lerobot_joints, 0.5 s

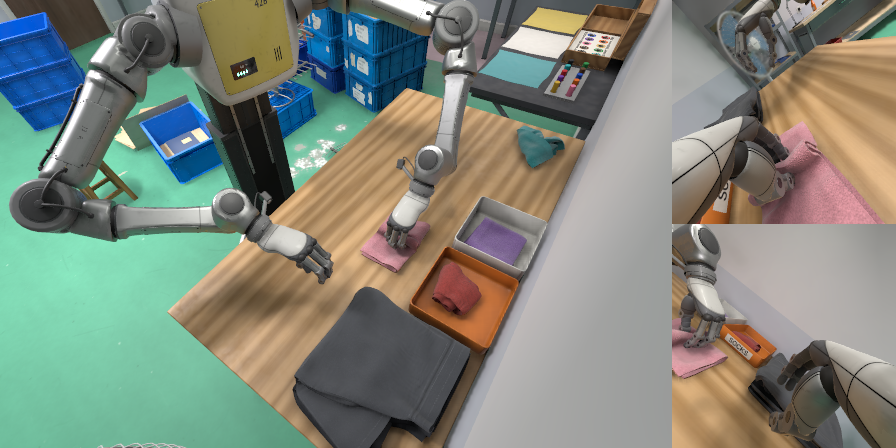R joints 29 64 -68 120 -14 -39 82, 579 -199 925, 36 15 -92, 84 37 39, 39, tips 14 23 134, 25 79 135, 7 78 135, -11 80 132. L joints 71 42 -111 80 -27 15 97, 595 61 822, 1 -5 -100, -22 98 -5, 8, tips 17 -42 132, 25 -66 135, 7 -68 135, -11 -63 131. Torso joints 803. Base. Camera 955 -396 1601, -51 36 -78, 64 76 -7
{"right_j1.pos": 29.4, "right_j2.pos": 63.9, "right_j3.pos": -67.7, "right_j4.pos": 119.9, "right_j5.pos": -13.9, "right_j6.pos": -39.1, "right_j7.pos": 82.3, "right_grip.pos": 38, "right_thumb_x.pos": 14.1, "right_thumb_y.pos": 23.2, "right_thumb_z.pos": 134.1, "right_index_x.pos": 24.6, "right_index_y.pos": 78.8, "right_index_z.pos": 135.4, "right_middle_x.pos": 6.7, "right_middle_y.pos": 78.5, "right_middle_z.pos": 135.3, "right_ring_x.pos": -11.4, "right_ring_y.pos": 79.6, "right_ring_z.pos": 131.7, "left_j1.pos": 70.5, "left_j2.pos": 42.0, "left_j3.pos": -111.3, "left_j4.pos": 80.2, "left_j5.pos": -27.2, "left_j6.pos": 14.9, "left_j7.pos": 97.4, "left_grip.pos": 8, "left_thumb_x.pos": 17.4, "left_thumb_y.pos": -42.5, "left_thumb_z.pos": 132.4, "left_index_x.pos": 25.1, "left_index_y.pos": -65.6, "left_index_z.pos": 135.1, "left_middle_x.pos": 6.9, "left_middle_y.pos": -67.5, "left_middle_z.pos": 134.9, "left_ring_x.pos": -11.4, "left_ring_y.pos": -62.5, "left_ring_z.pos": 131.4, "t1.pos": 803.2, "forward.pos": 0.0, "left.pos": 0.0, "turn_left.pos": 0.0}

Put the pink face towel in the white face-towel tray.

{"right_j1.pos": 29.4, "right_j2.pos": 63.9, "right_j3.pos": -67.7, "right_j4.pos": 119.9, "right_j5.pos": -13.9, "right_j6.pos": -39.1, "right_j7.pos": 82.3, "right_grip.pos": 38, "right_thumb_x.pos": 14.3, "right_thumb_y.pos": 22.9, "right_thumb_z.pos": 134.1, "right_index_x.pos": 24.6, "right_index_y.pos": 78.3, "right_index_z.pos": 135.3, "right_middle_x.pos": 6.7, "right_middle_y.pos": 78.5, "right_middle_z.pos": 135.3, "right_ring_x.pos": -11.4, "right_ring_y.pos": 79.6, "right_ring_z.pos": 131.7, "left_j1.pos": 72.4, "left_j2.pos": 43.0, "left_j3.pos": -112.1, "left_j4.pos": 81.9, "left_j5.pos": -27.1, "left_j6.pos": 14.8, "left_j7.pos": 98.5, "left_grip.pos": 0, "left_thumb_x.pos": 17.4, "left_thumb_y.pos": -53.5, "left_thumb_z.pos": 128.4, "left_index_x.pos": 24.0, "left_index_y.pos": -56.7, "left_index_z.pos": 132.1, "left_middle_x.pos": 6.7, "left_middle_y.pos": -62.8, "left_middle_z.pos": 133.0, "left_ring_x.pos": -11.4, "left_ring_y.pos": -62.3, "left_ring_z.pos": 131.8, "t1.pos": 803.2, "forward.pos": 0.0, "left.pos": 0.0, "turn_left.pos": 0.0}
